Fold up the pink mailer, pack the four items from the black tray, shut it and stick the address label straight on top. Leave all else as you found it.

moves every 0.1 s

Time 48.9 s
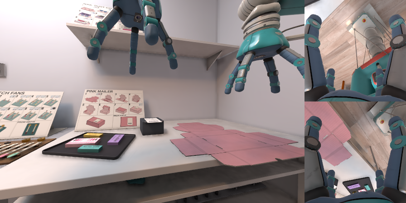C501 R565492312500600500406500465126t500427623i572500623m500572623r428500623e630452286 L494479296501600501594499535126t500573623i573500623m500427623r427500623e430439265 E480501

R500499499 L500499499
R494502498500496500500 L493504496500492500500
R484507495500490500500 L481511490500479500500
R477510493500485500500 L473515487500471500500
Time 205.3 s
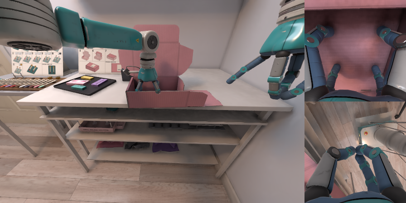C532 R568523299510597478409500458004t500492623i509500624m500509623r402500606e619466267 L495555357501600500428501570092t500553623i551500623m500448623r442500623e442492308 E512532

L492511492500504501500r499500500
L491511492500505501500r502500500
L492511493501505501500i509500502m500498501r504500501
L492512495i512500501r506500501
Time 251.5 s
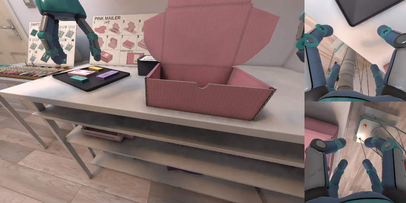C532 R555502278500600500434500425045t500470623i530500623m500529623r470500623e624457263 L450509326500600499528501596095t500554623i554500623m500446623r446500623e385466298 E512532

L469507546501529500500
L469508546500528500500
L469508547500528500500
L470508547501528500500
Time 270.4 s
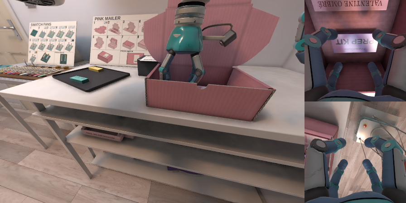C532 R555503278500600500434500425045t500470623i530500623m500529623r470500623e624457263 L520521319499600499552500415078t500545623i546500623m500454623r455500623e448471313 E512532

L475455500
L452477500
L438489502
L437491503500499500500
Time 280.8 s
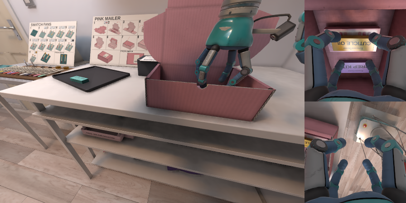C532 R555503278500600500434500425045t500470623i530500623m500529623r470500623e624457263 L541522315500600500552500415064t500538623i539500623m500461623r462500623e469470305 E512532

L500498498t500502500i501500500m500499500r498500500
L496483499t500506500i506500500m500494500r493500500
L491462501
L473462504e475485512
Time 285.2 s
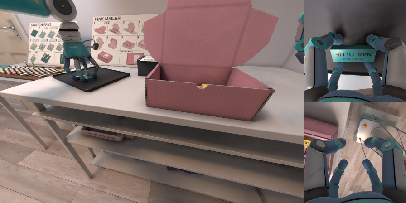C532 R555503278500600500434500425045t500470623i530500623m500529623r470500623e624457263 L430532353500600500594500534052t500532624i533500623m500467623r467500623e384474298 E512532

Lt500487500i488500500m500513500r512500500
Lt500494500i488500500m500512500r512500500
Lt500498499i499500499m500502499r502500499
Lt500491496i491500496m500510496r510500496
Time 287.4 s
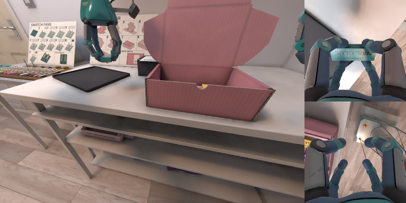C532 R555503278500600500434500425045t500470623i530500623m500529623r470500623e624457263 L470510332500600500581501441036t500524623i525500622m500475622r475500623e402465308 E512532

L554492471499531499500
L554493474500527499500
L557495482500517499500
L559498490500506500500
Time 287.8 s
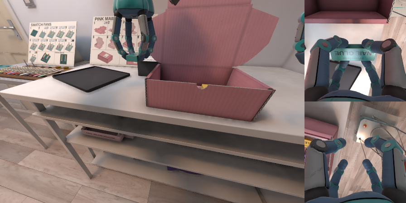C532 R555503278500600500434500425045t500470623i530500623m500529623r470500623e624457263 L494507322500600500553500415036t500524623i525500622m500475622r475500623e423465314 E512532

L558502494
L553507494
L540518495
L526529497
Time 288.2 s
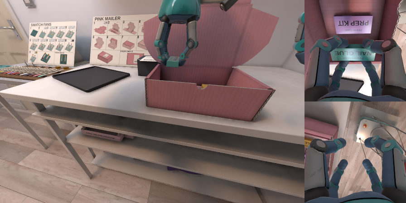C532 R555503278500600500434500425045t500470623i530500623m500529623r470500623e624457263 L516511320499600499552500415036t500524623i525500622m500475622r475500623e445466313 E512532

L512537499
L503538499
L499528498
L499516498
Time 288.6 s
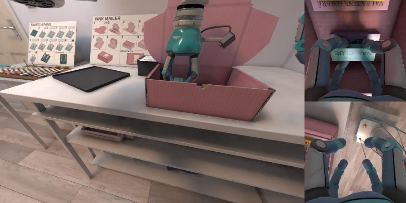C532 R554503278500600500434500425045t500470623i530500623m500529623r470500623e624457263 L519527319500600499553500415036t500524623i525500622m500475622r475500623e447474312 E512532

L500510499
L500508499
L500504499
hold
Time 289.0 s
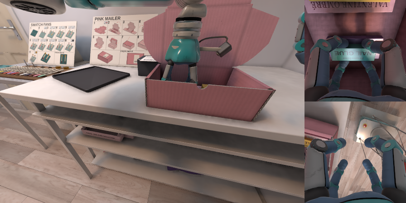C532 R555503278500600500434500425045t500470623i530500623m500529623r470500623e624457263 L519530319500600500553500415036t500524623i525500622m500475622r475500623e447476312 E512532

hold
Lt500492497i489501496m500511496r512501496
Lt500501500i499500500m500501500r501500500
Lt500501500i501500500m500499500r499500500
Lt500502500i502500500m500498500r498500500
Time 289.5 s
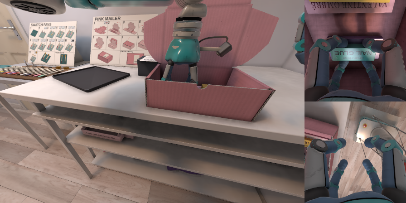C532 R555503278500600500434500425045t500470623i530500623m500529623r470500623e624457263 L519530319500600500553500415040t500526623i527500623m500473623r473500623e447476312 E512532

Lt500503500i503500500m500497500r497500500
Lt500508500i508500500m500492500r492500500
Lt500510500i511500500m500490500r490500500
Lt500510500i511500500m500489500r490500500
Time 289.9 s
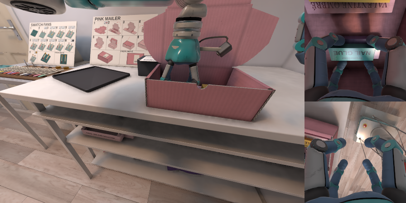C532 R555503278500600500434500425045t500470623i530500623m500529623r470500623e624457263 L519530319500600500553500415056t500535623i534500622m500466622r466500623e447476312 E512532

Li509500501m500491501r492500500
Lt500501500i507500501r497500500
L500492500t500498500i501500500m500500501r501500500
L500477500i497500500m500503500r503500500
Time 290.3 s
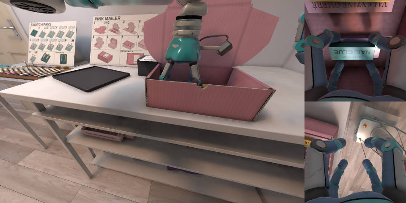C532 R555503278500600500434500425045t500470623i530500623m500529623r470500623e624457263 L519528320500600500553500415064t500537623i540500623m500460623r461500623e447476312 E512532

L500474500i496500500
L499485499m500503499
L499495499i498500500m500502500
hold
hold
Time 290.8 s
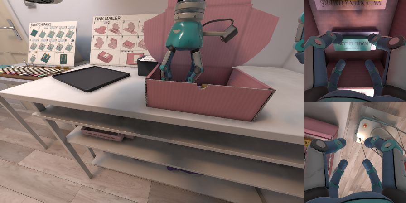C532 R555503278500600500434500425045t500470623i530500623m500529623r470500623e624457263 L519523319500600500553500415060t500537623i537500623m500464623r463500623e447472313 E512532

L498475499500497500500t500495500i495500500m500505500r505500500
L495454498500492500500m500505500
L488460497501481500500t500495500i495500500m500505500
L481481495500471500500i496500499m500504499r504500499
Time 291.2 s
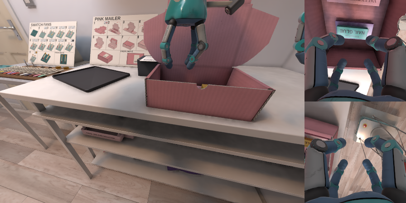C532 R555503278500600500434500425045t500470623i530500623m500529623r470500623e624457263 L517510319500600500564500423050t500532623i532500623m500468623r468500623e445465313 E512532

L477491495500466500500t500489497i485500496m500516495r516500496
L477491494500465501500t500497499i496500499m500505499r504500499
L478491493500465501500t500491498i488500497m500512497r511500497
L478491494500465500500t500505501i506500502m500493502r494500502
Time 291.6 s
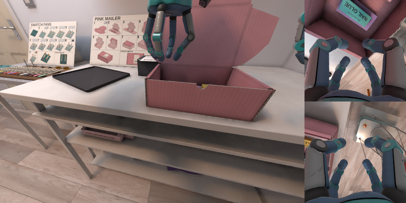C532 R555503278500600500434500425045t500470623i530500623m500529623r470500623e624457263 L507507316500600500593500464033t500525621i523500621m500478621r477500621e436464314 E512532

L478491495500465500500t500505502m500492502
L478491494500465500500
L479491494500465501500i504500501
L478491494500465501500
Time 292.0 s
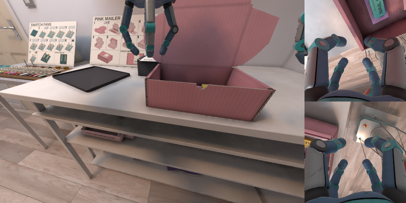C532 R555503278500600500434500425045t500470623i530500623m500529623r470500623e624457263 L498503314500600500599500515045t500529623i529500623m500471623r471500623e426461314 E512532

L478491494500465500500
L478491494500465500500
L478491494500465501500
L478491494500465501500
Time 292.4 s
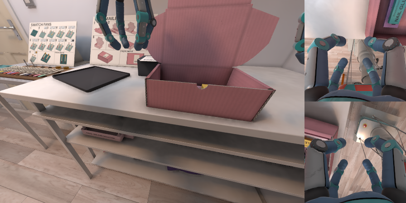C532 R555503278500600500434500425045t500470623i530500623m500529623r470500623e624457263 L489500312500600500578500562046t500530623i530500623m500470623r471500623e417459312 E512532

L478491494500465501500
L478491494500465500500
L478491494501465500500
L478491494500465501500
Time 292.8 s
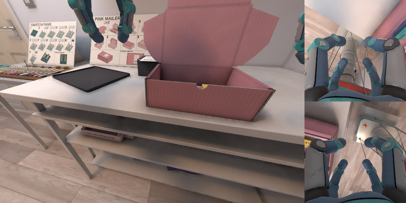C532 R555503278500600500434500425045t500470623i530500623m500529623r470500623e624457263 L479497309500600500537500593046t500530623i530500623m500470623r471500623e407455309 E512532

L478491494500465501500
L478491494500465501500
L478490494500465500500
L480491495500468500500
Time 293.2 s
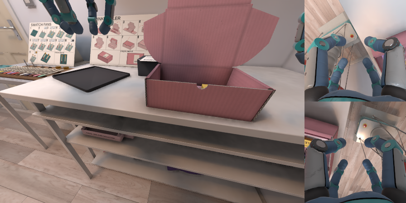C532 R555503278500600500434500425045t500470623i530500623m500529623r470500623e624457263 L470493307500600500485500599046t500530623i530500623m500470623r471500623e398451304 E512532

L487494497500480501500
hold
L500499499500499500500
hold
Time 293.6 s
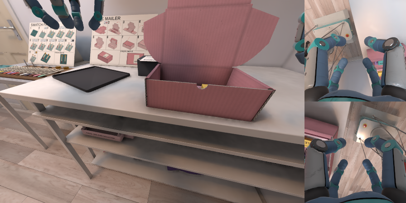C532 R555503278500600500434500425045t500470623i530500623m500529623r470500623e624457263 L466492306500600500468500595046t500530623i530500623m500470623r471500623e395450302 E512532

hold
B499500499
B491500490
B477501472
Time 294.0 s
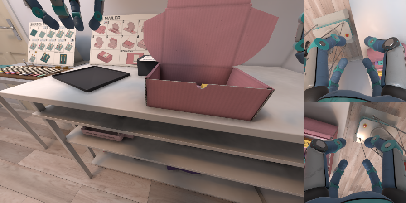C532 R554503278500600500434500425045t500470623i530500623m500529623r470500623e624457262 L467492306500600499468501595046t500530623i530500623m500470623r471500623e395450301 E512532

B463501455
R500497495 B454500446
R500498498 L500498499 B452499440
B457498440
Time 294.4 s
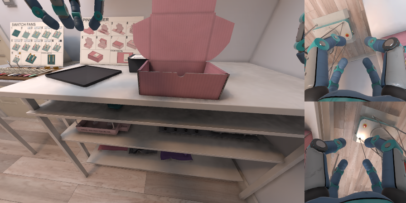C532 R555503278500600500434501425045t500470623i530500623m500529623r470500623e624457264 L467492306500600500468500595046t500530623i530500623m500470623r471500623e395450303 E512532

R501500501 B469497447
L500500501 B485496462
hold
hold
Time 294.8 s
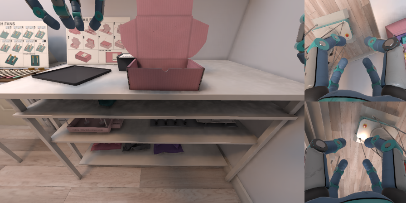C532 R555503278500600500434500425045t500470623i530500623m500529623r470500623e624457263 L467492306500600500468500595046t500530623i530500623m500470623r471500623e395450302 E512532

R498498499 L498499498
L498497496
hold
hold
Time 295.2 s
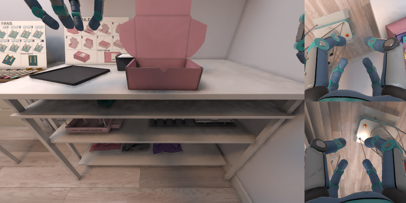C532 R555503278500600500434500425045t500470623i530500623m500529623r470500623e624457263 L467492306500600500468500595046t500530623i530500623m500470623r471500623e395450302 E512532

hold
hold
hold
B500500500 E500499
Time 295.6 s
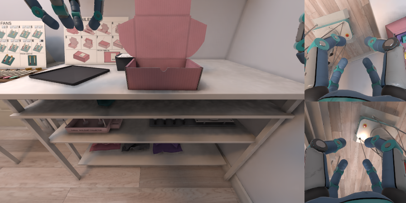C532 R555503278500600500434500425045t500470623i530500623m500529623r470500623e624457263 L466492306500600500468500595046t500530623i530500623m500470623r471500623e395450302 E512532

E498484
E494457
E491430
E489417
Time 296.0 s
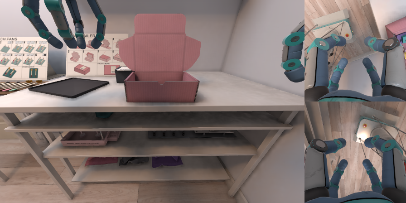C527 R554505278500600500435500424045t500470623i530500623m500529623r470500623e624460264 L465494305500600500466500594046t500530623i530500623m500470623r471500623e394452300 E511527

E490426
hold
hold
hold
